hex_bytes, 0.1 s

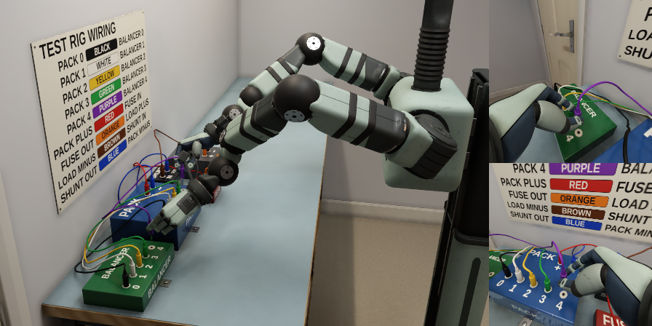R -159 543 1207, -22 70 -68, -96 -3 28, 1, tips 13 30 104, 13 50 105, 6 38 54, -9 36 49. L -203 577 973, -70 69 20, 28 0 96, 2, tips 13 -28 104, 13 -48 106, 6 -37 55, -8 -35 49. Base. Camera 678, 0 40 92, 100 -1 0

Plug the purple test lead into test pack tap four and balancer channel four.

7C37FA84C83382D80DFFF8008008008008008008008008008008008007BA806847803819804FE8800800800800800800800800800800800800800800800
